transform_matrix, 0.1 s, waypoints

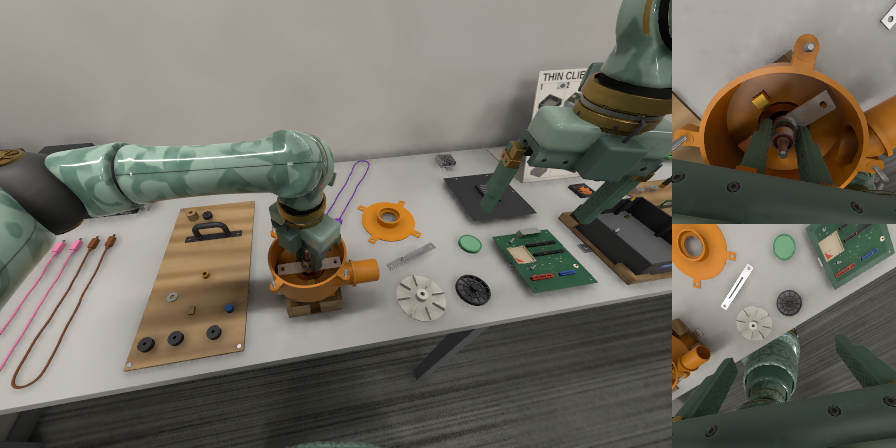R 419 -267 1058, 0 0 -100, -17 -98 0, 110. L 443 50 899, -1 1 -100, -62 -78 0, 27. Base. Head 0 48. Camera 179 0 1290, 67 0 -74, 0 -100 0
right matrix: 0.985 -0.173 -0.003 0.419 -0.173 -0.985 -0.003 -0.267 -0.003 0.004 -1.000 1.058; gripper: 0.110
left matrix: 0.784 -0.621 -0.007 0.443 -0.621 -0.784 0.010 0.050 -0.012 -0.004 -1.000 0.899; gripper: 0.027
base: 0.000 0.000 0.000
head: -0.001 0.836

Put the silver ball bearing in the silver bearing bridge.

right matrix: 0.985 -0.173 -0.004 0.418 -0.173 -0.985 -0.004 -0.267 -0.003 0.004 -1.000 1.058
left matrix: 0.784 -0.621 -0.004 0.443 -0.621 -0.784 0.008 0.050 -0.008 -0.004 -1.000 0.901
base: 0.000 0.001 0.000
head: -0.011 0.832
